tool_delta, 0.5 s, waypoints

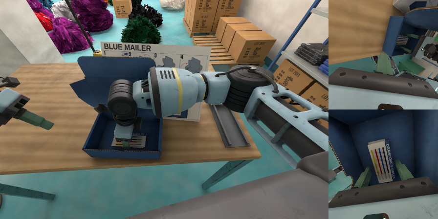R -134 436 231, -14 99 0, 2 1 100, 67. L -361 332 216, 56 83 -2, 83 -56 -2, 0. Base. Head -13 50. Camera 472, 0 77 64, 100 0 0

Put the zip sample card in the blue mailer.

R462505408500500499500 L500500500 B500500500 E499500
